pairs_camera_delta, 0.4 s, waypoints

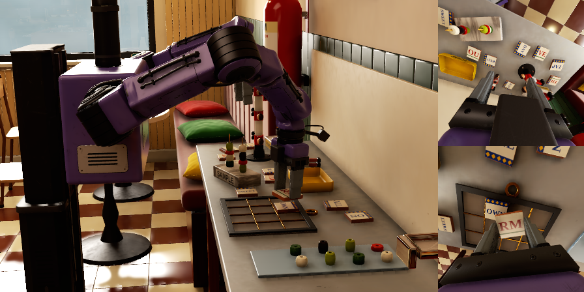R 168 106 1565, -2 96 26, 48 24 -85, 54. L 77 -147 1992, 7 97 23, -27 -20 94, 72. Base. Camera 1296, -2 -97 -23

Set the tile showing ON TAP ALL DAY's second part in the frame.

R: position x=-40 y=-1 z=+31 rotation rx=+0.4 ry=+16.6 rz=+6.3 grip=-5 | L: position x=-30 y=-22 z=+139 rotation rx=+1.9 ry=-1.7 rz=-3.7 | base forward=+0 left=+0 turn_left=+0.0
